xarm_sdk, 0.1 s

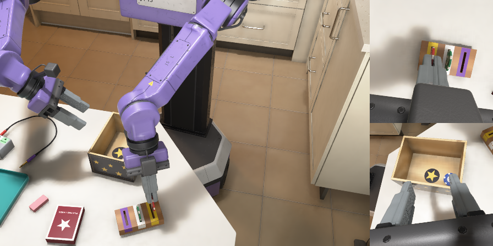R 603 -57 163, -24 66 -71, 94 35 0, 52. L 717 170 78, 33 22 -92, 57 -82 1, 2. Camera 1180 387 828, -67 -20 -71, -30 95 2
right.set_servo_cartesian([603.1, -57.2, 162.6, 179.7, -45.0, 110.4])
right.set_gripper_position(469)
left.set_servo_cartesian([717.0, 169.7, 78.2, 179.5, -23.1, 34.8])
left.set_gripper_position(21)

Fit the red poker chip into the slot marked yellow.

right.set_servo_cartesian([602.4, -56.8, 163.1, 179.7, -45.0, 110.5])
left.set_servo_cartesian([717.6, 169.4, 69.9, 180.3, -24.0, 34.7])
left.set_gripper_position(0)
